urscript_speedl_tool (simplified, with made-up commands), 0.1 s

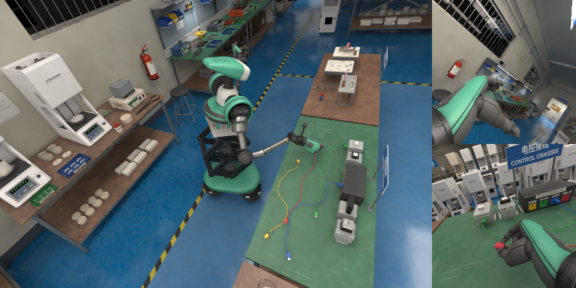R 506 1110 1033, 60 66 45, 59 1 -81, 1, tips 15 37 123, 16 60 124, 7 45 63, -10 42 56, -22 42 51. L 98 705 1945, 49 7 87, 79 39 -47, 96, tips 15 12 123, 21 -106 124, 4 -106 125, -13 -107 122, -28 -104 102. Base. Camera 1170, -12 68 72, 98 18 0

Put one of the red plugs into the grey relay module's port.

right: speedl(in_tool([0.012, 0.106, -0.005, -0.75, 0.05, 0.66]), a=5)
right: rq_move(255)
right: set_thumb([0.000, 0.000, 0.000])
right: set_index([0.000, 0.000, 0.000])
right: set_middle([0.000, 0.000, 0.000])
right: set_ring([0.000, 0.000, 0.000])
right: set_little([0.000, 0.000, 0.000])
left: speedl(in_tool([0.000, 0.000, 0.000, 0.00, 0.00, 0.00]), a=5)
left: rq_move(0)
left: set_thumb([0.000, 0.000, 0.000])
left: set_index([0.000, 0.000, 0.000])
left: set_middle([0.000, 0.000, 0.000])
left: set_ring([0.000, 0.000, 0.000])
left: set_little([0.000, 0.000, 0.000])
set_base([0.000, 0.000, 0.00])
